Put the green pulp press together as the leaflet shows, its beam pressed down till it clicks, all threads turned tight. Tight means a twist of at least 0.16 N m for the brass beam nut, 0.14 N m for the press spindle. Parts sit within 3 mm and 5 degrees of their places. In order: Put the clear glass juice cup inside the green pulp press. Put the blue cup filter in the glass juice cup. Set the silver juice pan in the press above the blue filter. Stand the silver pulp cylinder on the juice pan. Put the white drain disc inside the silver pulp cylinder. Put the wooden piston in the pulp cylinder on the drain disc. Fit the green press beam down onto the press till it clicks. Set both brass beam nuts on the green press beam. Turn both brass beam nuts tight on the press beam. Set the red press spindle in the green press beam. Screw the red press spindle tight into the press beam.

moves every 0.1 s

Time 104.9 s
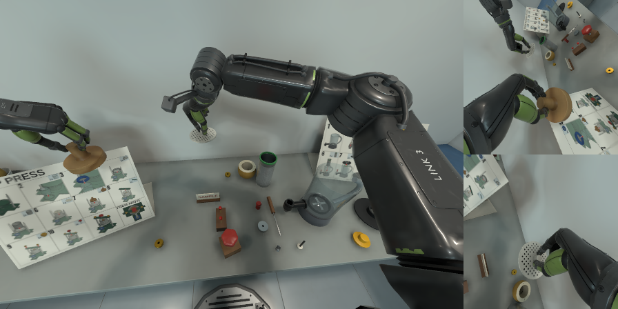C543 R476579355517598512430503571004t515533625i516558626m507545562r490543556l478541551e559537311 L399569323490595530406501466021t515471624i523435625m507435625r490457556l478458551e367556239

hold
B500501500
L501498498 B500504500
B499507500
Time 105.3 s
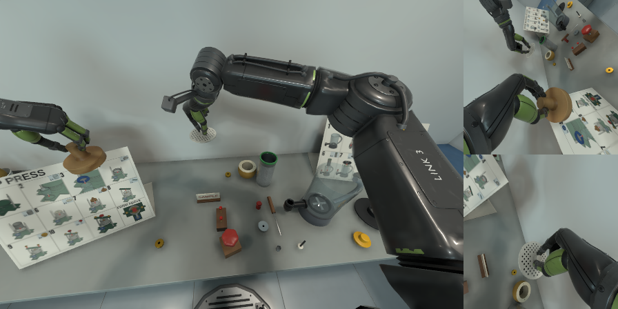C543 R476579356517598512430503571004t515533625i516558626m507545562r490543556l478541551e559536311 L398568323490595530406501466021t515471624i523435625m507435625r490457556l478458551e367556238

B498511500
B498516500
B498520500
B497523500
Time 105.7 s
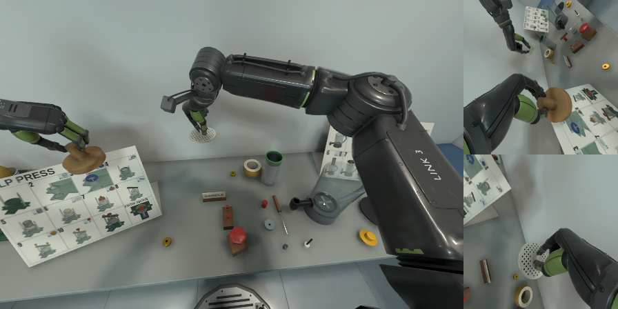C543 R475579355517598512430503571004t515533625i516558626m507545562r490543556l478541551e558536311 L398569323490595530406501466021t515471624i523435625m507435625r490457556l478458551e366556238

B497526500
B496529499
L502498499 B496533499
B495537500
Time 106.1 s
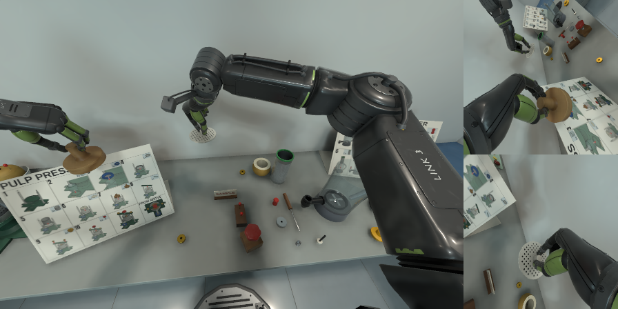C543 R476579355517598512430503571004t515533625i516558626m507545562r490543556l478541551e560536311 L398569323490595530406501466021t515471624i523435625m507435625r490457556l478458551e368556239

B495540500
B495542500
B495544499
B494547500
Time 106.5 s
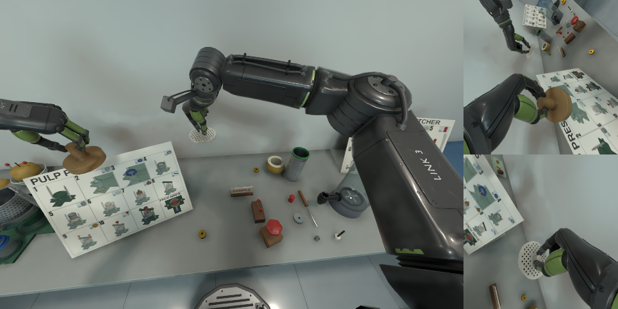C543 R476579355517598512430503571004t515533625i516558626m507545562r490543556l478541551e561536312 L398569323490595530406501466021t515471624i523435625m507435625r490457556l478458551e369556239

B494550500
B494553500
B494554499
B493556499
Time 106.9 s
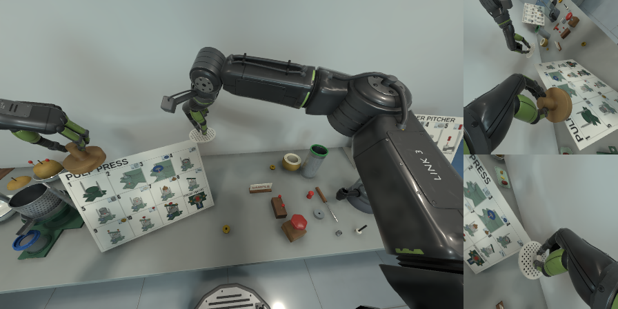C543 R476579355517598512430503571004t515533625i516558626m507545562r490543556l478541551e562536312 L398569323490595530406501466021t515471624i523435625m507435625r490457556l478458551e370556239

B493557499
B492558500
B492559500
B492561499
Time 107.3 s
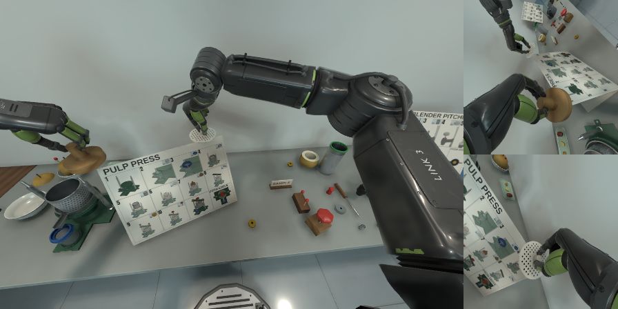C543 R476579355517598512430503571004t515533625i516558626m507545562r490543556l478541551e559536311 L398569323490595530406501466021t515471624i523435625m507435625r490457556l478458551e367556238

B493561499
B493561500
B493561500
B492561499
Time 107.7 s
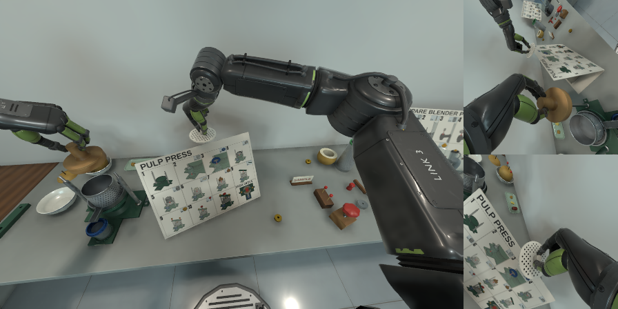C543 R476579356517598512430503571004t515533625i516558626m507545562r490543556l478541551e562537312 L398569323490595530406501466021t515471624i523435625m507435625r490457556l478458551e370556239

Li499509497m499508497 B492560499
B493559500
B493558500
B493557499
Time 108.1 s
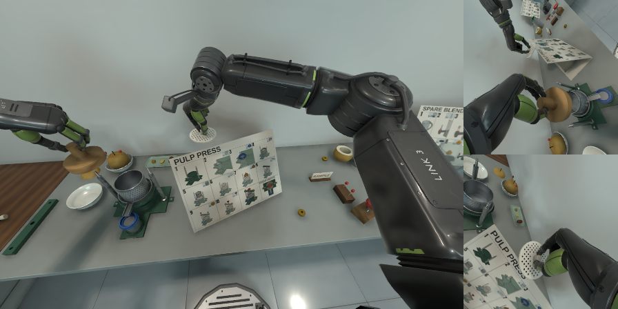C543 R476578356517598512430503571004t515533625i516558626m507545562r490543556l478541551e559537311 L399569323490595530406501466021t515471624i524435625m506435625r490457556l478458551e367556239

B493555499
B494554500
B494552500
B494550499
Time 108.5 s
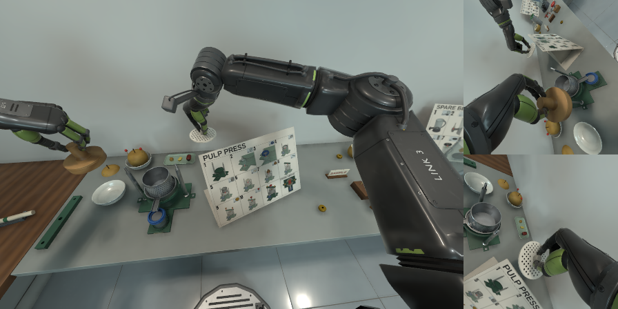C543 R476579356517598512430503571004t515533625i516558626m507545562r490543556l478541551e560537311 L399569323490595530406501466021t515471624i524435625m506435625r490457556l478458551e367556239

B494547499
B494545500
B495542500
B495539500
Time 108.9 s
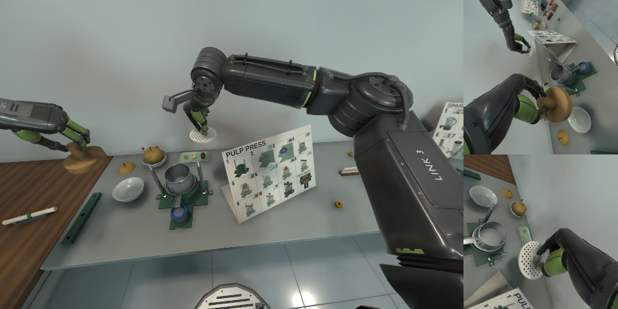C543 R476579356517598512430503571004t515533625i516558626m507545562r490543556l478541551e562537312 L399569323490595530406501466021t515471624i524435625m506435625r490457556l478458551e369556239

B495536500
B496533500
B497530499
B497526499
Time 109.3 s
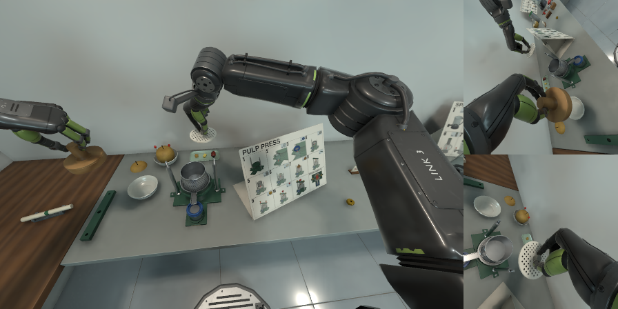C543 R476579356517598512430503571004t515533625i516558626m507545562r490543556l478541551e561537311 L399569323490595530406501466021t515471624i524435625m506435625r490457556l478458551e369556239

B497523500
B498519500
B498515500
B498511500
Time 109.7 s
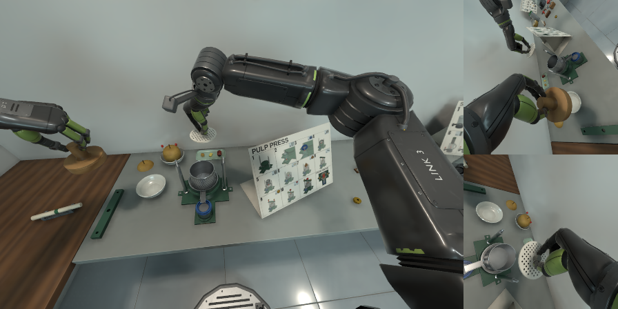C543 R476579356517598512430504571004t515533625i516558626m507545562r490543556l478541551e561537311 L399569323490595530406501466021t515471624i524435625m506435625r490457556l478458551e368556239

B499507500
L502498499500500501500
L502498499
hold
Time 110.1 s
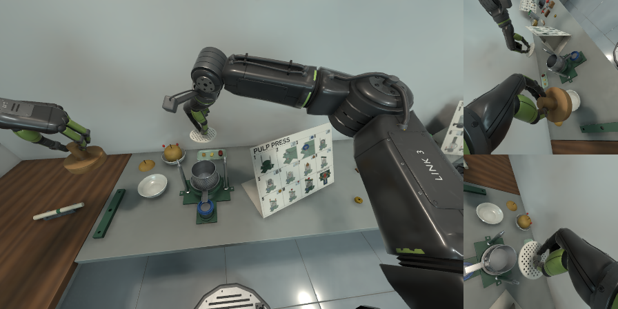C543 R476579356517598512430503571004t515533625i516558626m507545562r490543556l478541551e560537311 L399569323489595530406500466021t515471624i524435625m506435625r490457556l478458551e367556239

hold
hold
R497505496500497500500
R495514493500493500500
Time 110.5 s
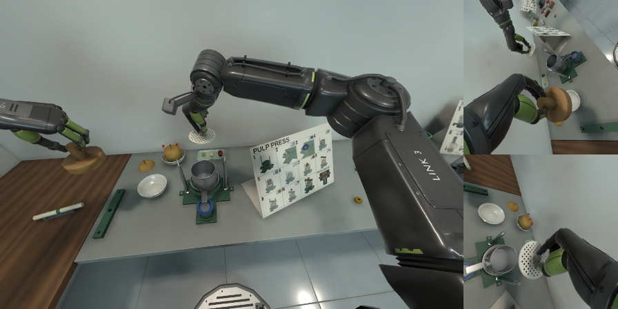C543 R475581355517598512427504569004t515533625i516558626m507545562r490543556l478541551e559537311 L398569323489595530406500466021t515471624i524435625m506435625r490457556l478458551e367556239

R494526491501491500500
R494535492501490500500 Lt500483495
R496540493500492500500
R497542494500495500500e498521504 L502498499
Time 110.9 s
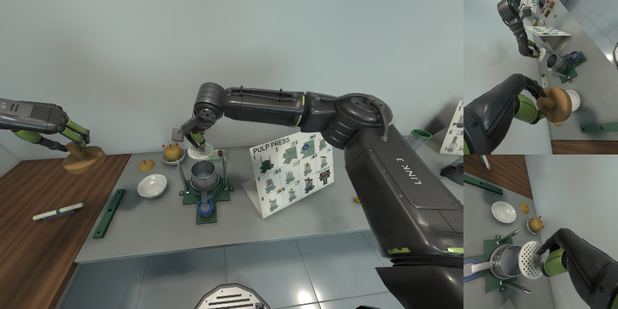C543 R472594352515598515420504560004t515533625i516558626m507545562r490543556l478541551e560546313 L398569323489595530406500466021t514471624i524436625m506435625r490457556l478458551e367556239

R498542496500497500500e498520503
R499538497e499520502
R501529498e497517502
R502519499e499512501
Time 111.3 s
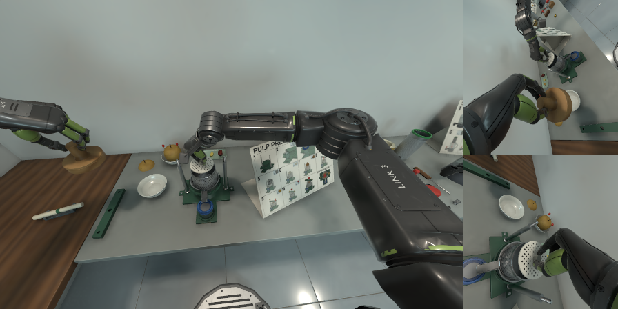C543 R472612351515598515418504557004t515533625i516558626m507545562r490543556l478541551e559554314 L399568323489595530406500466020t514471624i524436625m506435625r490457556l478458551e367556239

R501508499e497506501
R501503499e499502500
R501499499
hold
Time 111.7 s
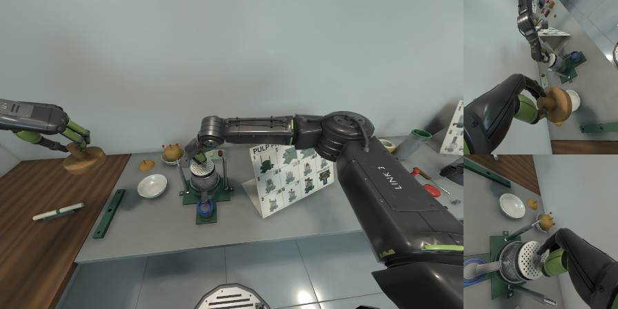C543 R471614351515598515418504557004t515533625i516558626m507545562r490543556l478541551e559555314 L398569323489595530406500466020t514471624i524436625m506435625r490457556l478458551e367556238

hold
hold
Lt502483495
hold
R502502499500499500500
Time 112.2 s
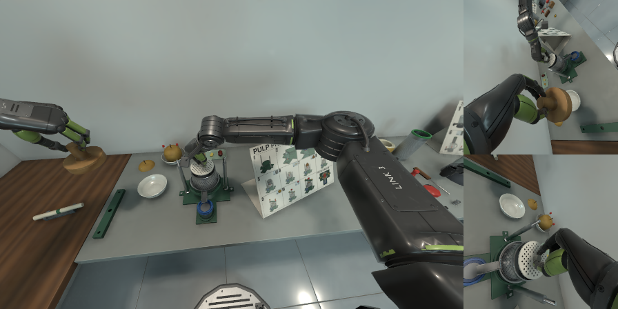C543 R471614351515598515418504557004t515533625i516558626m507545562r490543556l478541551e559555314 L399569323489595530406500466021t515471624i524436625m506435625r490457556l478458551e367556238

R502507500
R502511500
R502511499
R501513499
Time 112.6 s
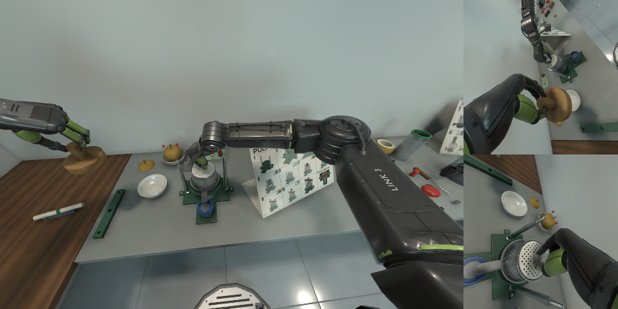C543 R472619351515598515418504556004t515533625i516558626m507545562r490543556l478541551e560558314 L399569323489595530406500466021t515471624i524436625m506435625r490457556l478458551e367556238

R501517499
R500520499501500500500
R500521500
R501520500
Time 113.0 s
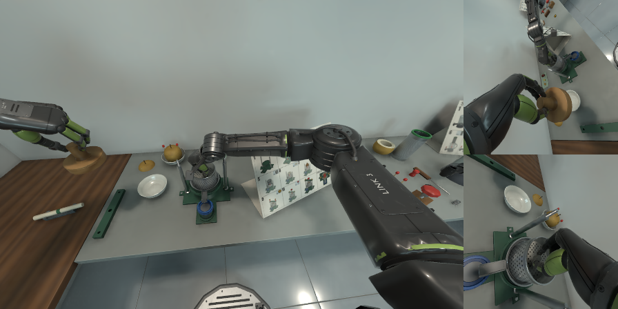C543 R472627352515598516417504556004t515533625i516558626m507545562r490543556l478541551e559563314 L399569323489595530406500466021t515471624i524436625m506435625r490457556l478458551e367556239

R501520499e495509500
R500517499
R501512499
R501507499
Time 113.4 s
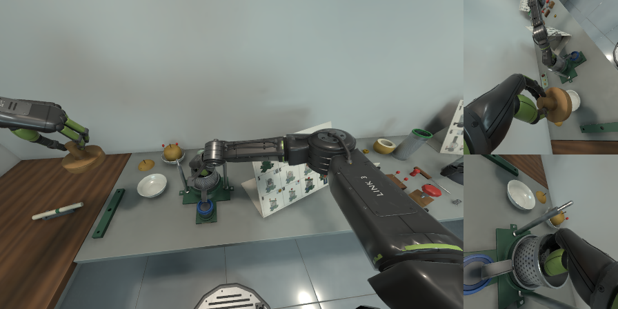C543 R472635352515598516417504556004t516533625i516558626m507545562r490543556l478541551e558566314 L399568323489595530406500466021t515471624i524436625m506435625r490457556l478458551e367556239

hold
hold
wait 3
Rt500506498i501494498
Rt500499500i500499500
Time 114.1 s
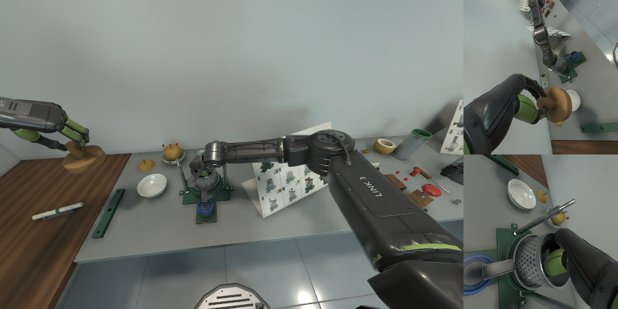C543 R471635352515598516417504556004t515533625i516559626m507545562r490543556l478541551e557567314 L399568323489595530406500466021t515471624i524436625m506435625r490457556l478458551e367556239

Rt500498500i500502500
Rt500496500i499504500
Rt500496500i499505500
Rt500498500i499505500m500500501r500499501l500500501
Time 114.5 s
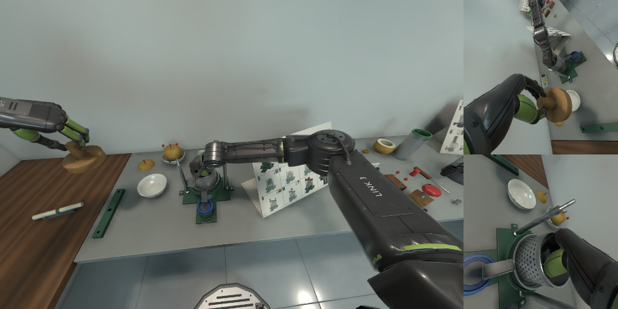C543 R471635352515598516417504556010t515529625i515562626m507545562r490543556l478541551e557567314 L399568323489595530406500466021t515471624i524436625m506435625r490457556l478458551e367556239

Ri500503500m500499505r500498504l500500503
Rt500501500m500499504r500499503l500499503
R501494499i500500499m500499507r500498506l501498505
R501485499m500500503r500499504l500499503
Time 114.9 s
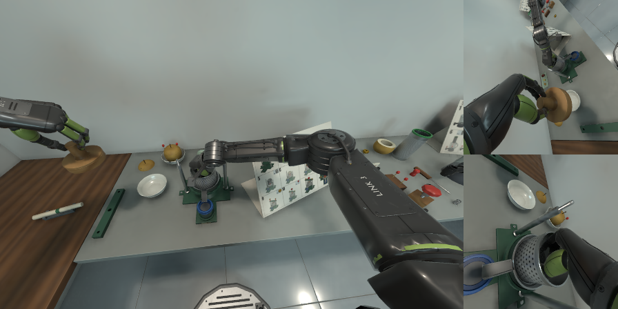C543 R471635352515598516417504556011t515529625i515565626m507544567r490541560l478540555e557566314 L399568323489595530406500466021t515471624i524436625m506435625r490457556l478458551e367556239

R501478499i500499500r500500504l500500503
R501476498m500500502r500500502l500500502
R501474499r500500502
R501472499r500500502l501500501
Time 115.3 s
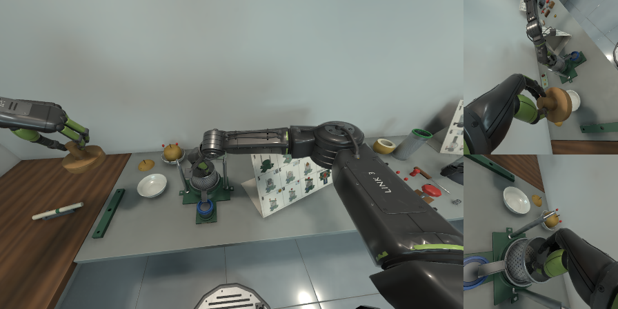C543 R471623352515598516417503556010t515529625i515565626m507544571r490541564l478540558e559561315 L399568323489595530406500466021t515471624i524436625m506435625r490457556l478458551e367556239

R501472499m499500502r500500502l501500501
R502475499m499500502e499486500
R502482499m500500502l500499501e498488500
R501492499m500500502
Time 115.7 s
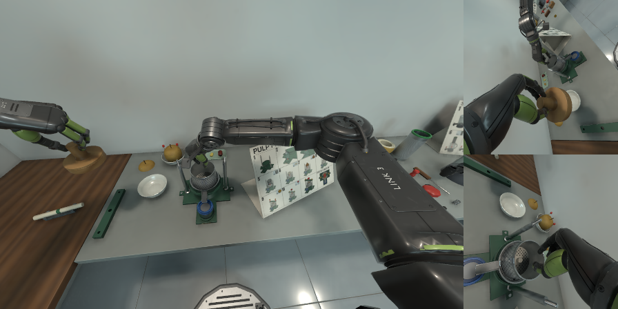C543 R471615352515598516418504556010t515529625i515564626m506543573r490541566l479539559e559556314 L399569323489595530406500466021t515471624i524436625m506435625r490457556l478458551e367556239

R501498499
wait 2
Rt500499500i500502500m500500501
Rt499491502i500512502m499501512
Rt499476502i501525502m499512533
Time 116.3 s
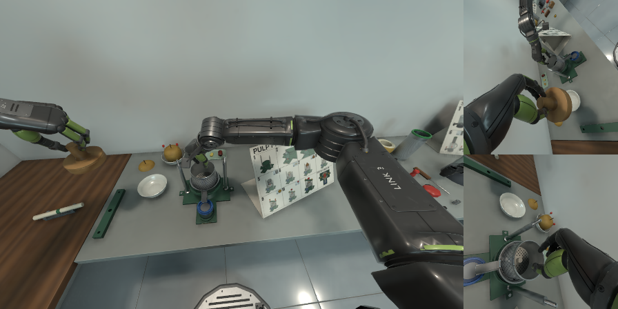C543 R471615352515598516418504556014t515527625i515568626m506543577r490541566l478539560e559556314 L399569323489595530406500466021t515471624i524436625m506435625r490457556l478458551e367556239

Rt500466499i504533499m499540546
Rt501469496i507527496m500559536
Ri506517496m501544516
Ri504507498m501527502
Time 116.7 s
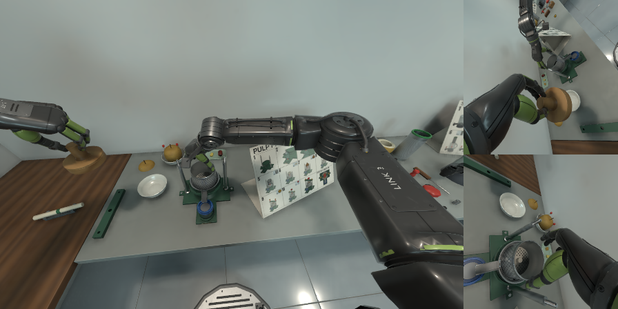C543 R471615352515598516418504556096t515490623i522605624m506599625r490541566l478539560e559556314 L399569323489595530406500466021t515471624i524436625m506435625r490457556l478458551e367556239

hold
hold
hold
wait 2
Lt503483495i499509498
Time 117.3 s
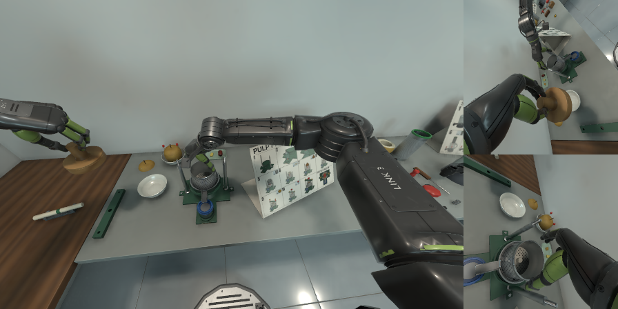C543 R471615352515598516418504556096t515488623i523606624m506606625r490541566l478539560e559556314 L399569323489595530406500466021t515471624i524436625m506435625r490457556l478458551e367556239

hold
hold
hold
hold
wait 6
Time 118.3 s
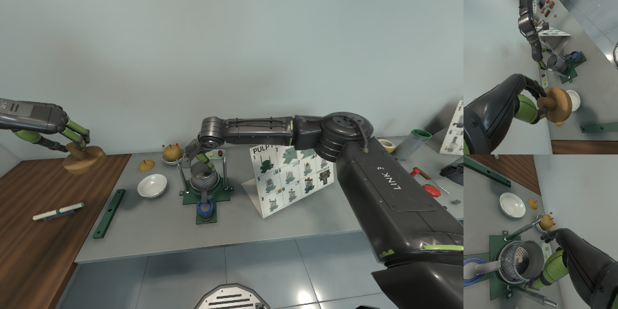C543 R471615352515598516418504556096t515488623i523606624m506606625r490541566l478539560e559556314 L399569323489595530406500466021t516471624i524435626m506435625r490457556l478458551e367556239

R501487499t500504501i500497501m500497500 L510494502
R502473499t500518501i500484501m500487500 L521491506500499500500
R504460499t500517501 L535495511
R508452498t500514500i500488500m500487500 L545503515500498500500
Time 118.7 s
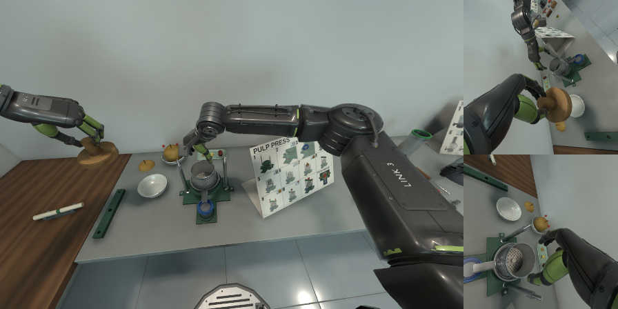C543 R472605352515598516418504557076t515502624i523592625m506595625r490541566l478539560e560551314 L407567326489595530406500465021t516471624i524435626m506435625r490457556l478458551e368555244

R516451497499501501500t500514500i501488500m500488500e512474495 L550509517499498500500t501483495i498509497
R525454497499502501500t500509500i501487500m500488500 L550511517499498500500
R536462497499503501500t500508500i500489500m500488500 L550512517500498500500
R545472495499503501500t500505500m500495500 L550512517500498499500e513497530
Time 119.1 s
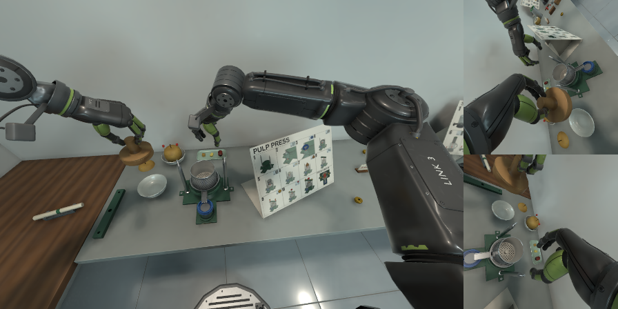C543 R485584351514598514420503559048t515515624i524577625m506579625r490541566l478539560e570541311 L431573335488595528408500461021t515471624i524436625m506435625r490457556l478458551e372555257

R551482495499504501500m501495500 L550512517500498499500e516496532
R553490495499504501500t500501500i500499500m500499500 L549512516500498500500
R553496495499504502500t500505500i500496500m500496500r500500498l500501498e544503482 L549515516
R553499496499504501500t500501500i500499500m500499500r500499500l501500500e543505479 L547516517500498500500
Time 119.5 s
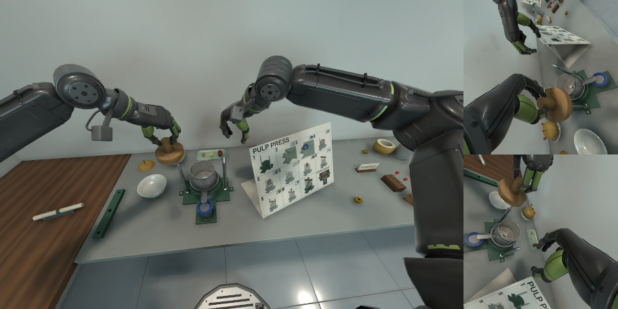C543 R507581349512599512423502564040t515520624i524574625m506576625r490541565l478539559e589541304 L452580343487596527409499459021t515471624i524435625m506435625r490457556l478458551e380554272

R554500496499504501500t500507499i500497499m500496499r500500499l501500499e541508477 L545520516500498499500
R554501495498504501500t500498500i500502500m501500500r500500501l500500501e540509474 L543526514500498499500
R553500495498504501500m500500501 L535532511
R552500494499504501500m500501501l500500501 L525536508
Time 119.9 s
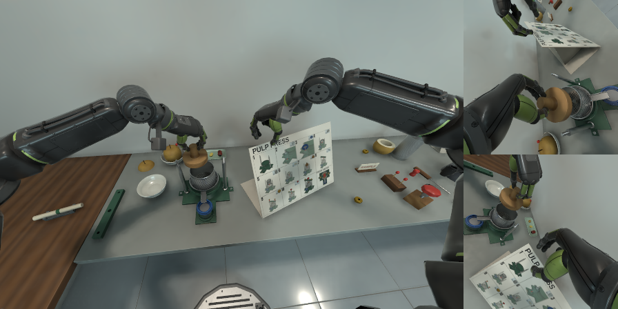C543 R530581347511599509428502569041t515519624i524575625m506575625r490540566l478539559e607545292 L468593349487596526410500457021t515471624i524435625m506435625r490457556l478458551e390558284

R552500495499504501500 L513533503
R552500495498504501500 L504525500
R552500495498504501500 L499513499t500483495
R552500495499504501500
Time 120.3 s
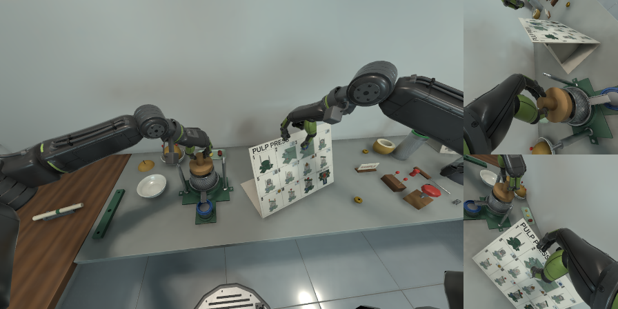C543 R554582345509599506432502573042t515518624i524575625m506575626r490540566l479539560e620550277 L470602350487596526410500457020t515471624i524436625m506435625r490457556l478458551e392563286

R553500495499505501500e520507466
R552500495499505502500
R552500496499504502500
R552500496499504501500
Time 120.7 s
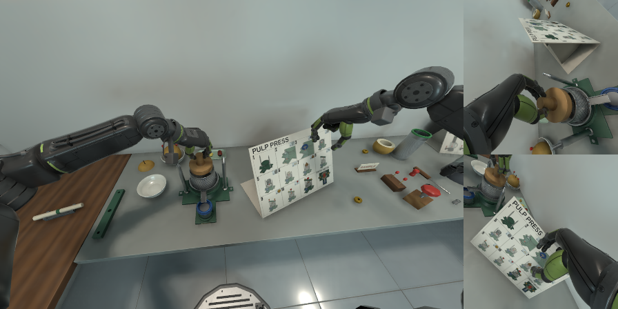C543 R577583343506600504437501578042t515518624i524575625m506575626r490540566l479539560e628554263 L470602350488596526410500457020t515471624i524436625m506435625r490457556l478458551e392563286

R552500495499504501500
R551500495498504501500
R552500495499504501500
R552500495499504501500
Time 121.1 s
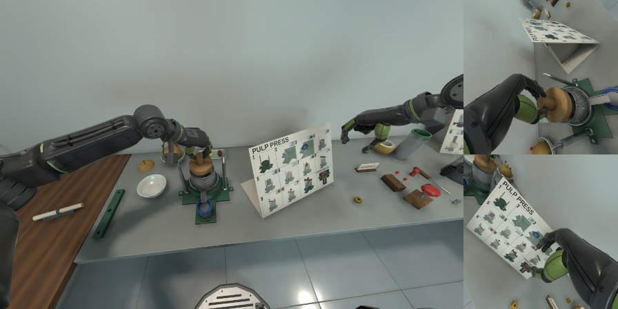C543 R601584341504600502442501581042t515518624i524575625m506575626r490540566l479539560e631557253 L470602350488596526410500457020t515471624i524436625m506435625r490457556l478458551e392563286

R551500495499504501500
R551502495499504501500
R551508496499504501500
R548514496499504501500
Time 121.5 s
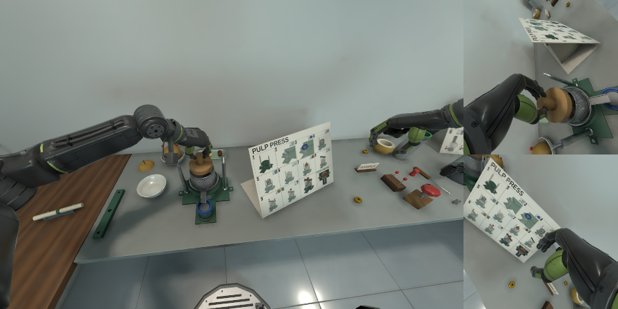C543 R623587339502600499447501585042t515518624i524575625m506575626r490540566l479539560e632558249 L470602350488596526410500457020t515471624i524436625m506435625r490457556l478458551e392563286

R543524496499504500500
R537532496499503500500
R528540496499502500500
R519546497500502500500
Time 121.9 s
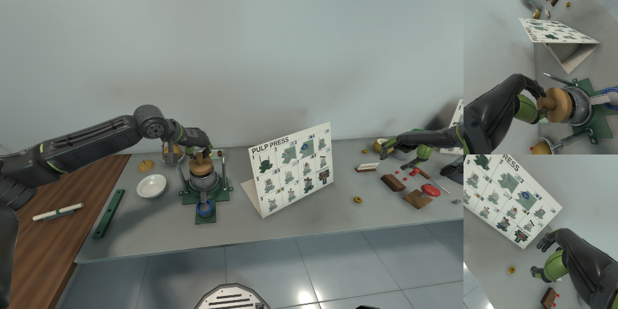C543 R638603337501600497450503586042t515518624i524575625m506575626r490540566l479539560e632559248 L470602350488596526410500457020t515471624i524436625m506435625r490457556l478458551e391563286

R510550498
R503551499
R500551499
R499551499
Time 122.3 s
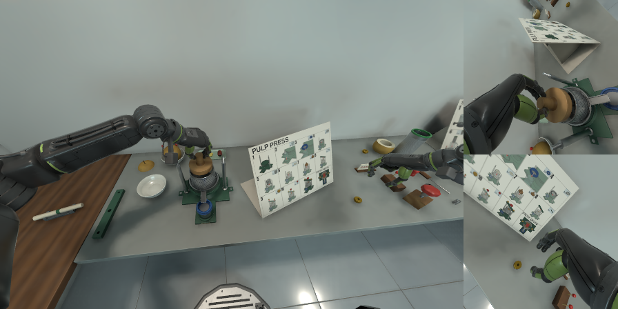C543 R640626337501600498450503587042t515518624i524575625m506575626r490540566l479539560e631561248 L470602350488596526410500457020t515471624i524436625m506435625r490457556l478458551e391563286

R499550499
R499546499e497507516
R499536499e497505514
R499525499e497505512
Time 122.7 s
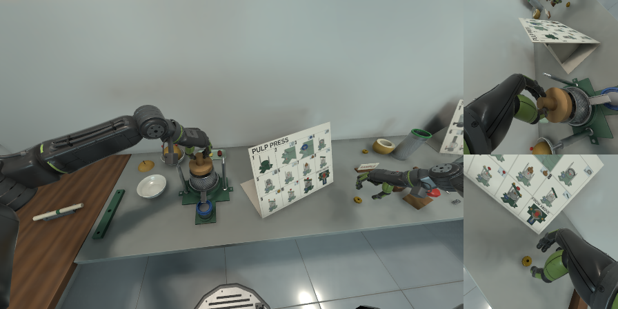C543 R640645337501600498450502586042t515518624i524575625m506575626r490540566l479539560e630564254 L470602350487596526410500457020t515471624i524436625m506435625r490457556l478458551e391563286

R499512499 L499499498
hold
hold
R498498499
hold
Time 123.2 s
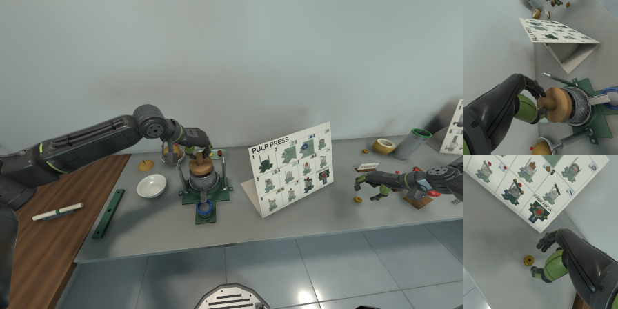C543 R640647337501600498450502586042t515518624i524575625m506575626r490540566l479539560e630564256 L470602350488596526410500457020t515471624i524436625m506435625r490457556l478458551e391563286

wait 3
R498498499
R497498499 L498499499
hold
hold
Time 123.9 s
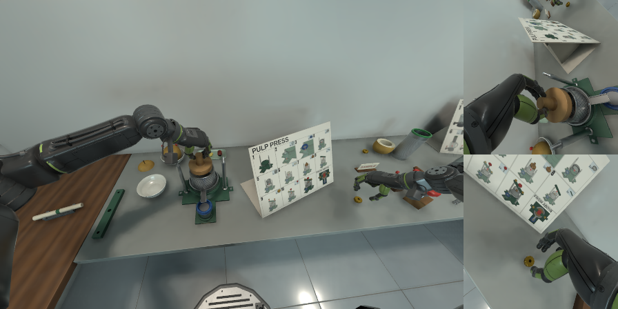C543 R640647337501600498450502586042t515518624i524575625m506575626r490540566l479539560e630564256 L470602350488596526410500457020t515471624i524436625m506435625r490457556l478458551e391563286

hold
L499504498500499500500
L499509498500499499500
L499511498
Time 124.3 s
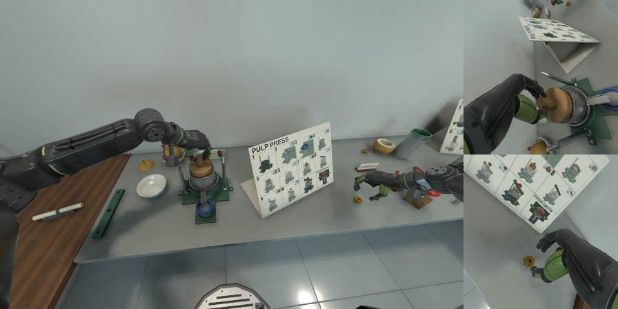C543 R640647337501600498450502586042t515518624i524575625m506575626r490540566l479539560e630564256 L470605350488596526410501456020t515471624i524436625m506435625r490457556l478458551e391564285

L499511499
L499514499
L500518499
L500520499e501507500
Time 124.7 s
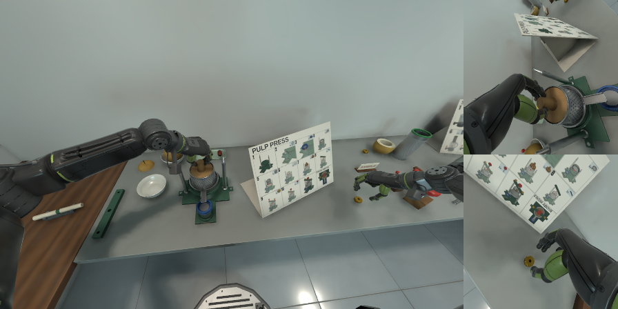C543 R640647337501600498450502586042t515518624i524575625m506575626r490540566l479539560e630564256 L470612350488596526410501456020t515471624i524436625m506435625r490457556l478458551e391568285

L499520499e501505500
L499520499e502509500
L499519499e502510500
L499514499
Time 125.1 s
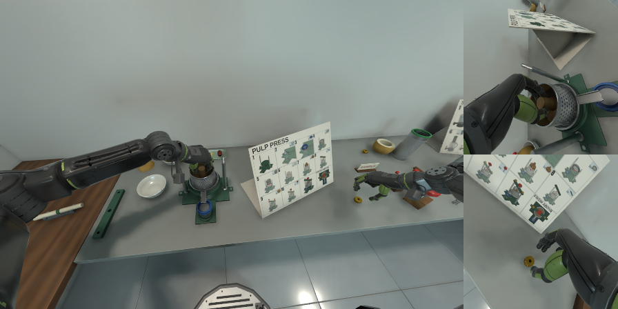C543 R640647337501600498450502586042t515518624i524575625m506575626r490540566l479539560e630564256 L470622350488596526410501456020t515471624i524436625m506435625r490457556l478458551e392572285

L499510499
L499504499
Lt502483495
hold
